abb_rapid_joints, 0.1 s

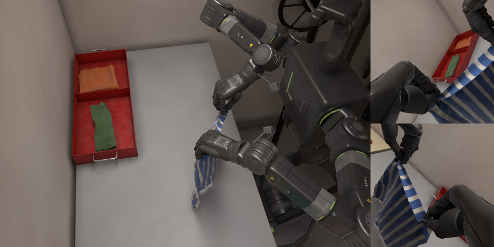R joints 117 16 -78 121 75 -99 95, 359 32 331, 16 2 -99, 98 13 16, 0, tips 14 42 124, 22 49 125, 3 47 126, -13 47 122, -28 49 109. L joints 110 68 -87 115 105 -46 1, 454 173 331, 25 -28 -93, -61 70 -37, 0, tips 13 -46 122, 22 -51 126, 2 -50 127, -13 -47 121, -28 -49 109. Torso joints 311. Base. Camera 647 752 1234, -13 -60 -79, -98 21 0
T_ROB_R: MoveAbsJ [117.1,16.0,-78.1,120.7,74.8,-99.3,95.2], vmax, fine, tool0;
T_ROB_R: g_MoveTo 0.0;
T_ROB_R: Set_thumb [14.2,41.7,123.5];
T_ROB_R: Set_index [21.6,49.0,125.2];
T_ROB_R: Set_middle [3.2,47.1,125.6];
T_ROB_R: Set_ring [-12.7,46.6,121.8];
T_ROB_R: Set_little [-27.6,48.8,109.3];
T_ROB_L: MoveAbsJ [110.3,67.9,-86.7,115.5,104.6,-46.4,1.0], vmax, fine, tool0;
T_ROB_L: g_MoveTo 0.0;
T_ROB_L: Set_thumb [13.0,-46.1,121.9];
T_ROB_L: Set_index [21.9,-50.5,125.8];
T_ROB_L: Set_middle [2.3,-49.9,127.3];
T_ROB_L: Set_ring [-12.7,-46.6,121.2];
T_ROB_L: Set_little [-27.9,-48.7,109.1];
Set_torso [311.2];
Set_base [0.0,0.0,0.0];

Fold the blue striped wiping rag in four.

T_ROB_R: MoveAbsJ [115.5,17.8,-79.4,121.4,72.7,-98.1,94.2], vmax, fine, tool0;
T_ROB_R: Set_thumb [20.6,79.4,100.7];
T_ROB_R: Set_index [18.2,26.9,113.5];
T_ROB_R: Set_middle [5.7,35.1,118.2];
T_ROB_R: Set_ring [-12.7,47.3,121.8];
T_ROB_R: Set_little [-27.5,49.6,109.3];
T_ROB_L: MoveAbsJ [108.8,66.1,-87.5,114.5,102.7,-44.6,1.5], vmax, fine, tool0;
T_ROB_L: Set_thumb [21.2,-78.7,100.9];
T_ROB_L: Set_index [18.0,-25.4,113.5];
T_ROB_L: Set_middle [5.6,-35.8,118.9];
T_ROB_L: Set_ring [-12.7,-47.3,121.6];
T_ROB_L: Set_little [-27.6,-49.5,109.1];
Set_base [0.1,0.0,0.0];
